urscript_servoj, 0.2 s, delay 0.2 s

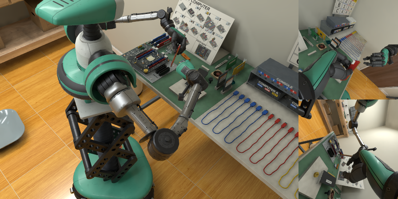R joints 37 67 -41 120 121 -47 -98, 415 -98 1059, 50 48 -73, -41 87 29, 12, tips 15 28 124, 15 66 125, 6 44 74, -10 40 66, -22 39 60. L joints 45 48 -41 103 106 -61 34, 441 49 1082, -50 -74 -44, -86 45 23, 1, tips 15 -39 124, 23 -55 125, 6 -55 125, -10 -42 56, -22 -41 51. Torso joints 329. Base. Camera -123 -951 1964, 25 62 -74, 92 -38 -1
servoj([0.6443, 1.1738, -0.7077, 2.1025, 2.1065, -0.8174, -1.7175]) # right
rq_move(224) # right
set_thumb([0.015, 0.028, 0.124]) # right
set_index([0.015, 0.066, 0.125]) # right
set_middle([0.006, 0.044, 0.074]) # right
set_ring([-0.010, 0.040, 0.066]) # right
set_little([-0.022, 0.039, 0.060]) # right
servoj([0.7788, 0.8400, -0.7147, 1.8015, 1.8553, -1.0653, 0.5947]) # left
rq_move(252) # left
set_thumb([0.015, -0.039, 0.124]) # left
set_index([0.023, -0.055, 0.125]) # left
set_middle([0.006, -0.055, 0.125]) # left
set_ring([-0.010, -0.042, 0.056]) # left
set_little([-0.022, -0.041, 0.051]) # left
set_torso([0.329])
set_base([0.000, 0.000, 0.0000])

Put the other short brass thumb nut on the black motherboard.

servoj([0.8823, 1.0893, -0.8135, 1.9814, 1.9265, -1.0434, -1.3167]) # right
rq_move(223) # right
set_ring([-0.010, 0.041, 0.066]) # right
set_little([-0.021, 0.039, 0.060]) # right
servoj([0.7403, 0.9516, -0.6569, 1.8596, 1.8195, -1.0786, 0.3668]) # left
rq_move(255) # left
set_thumb([0.017, -0.056, 0.118]) # left
set_index([0.022, -0.046, 0.122]) # left
set_middle([0.005, -0.047, 0.122]) # left
set_little([-0.021, -0.041, 0.052]) # left
set_base([0.000, 0.000, 0.0001])
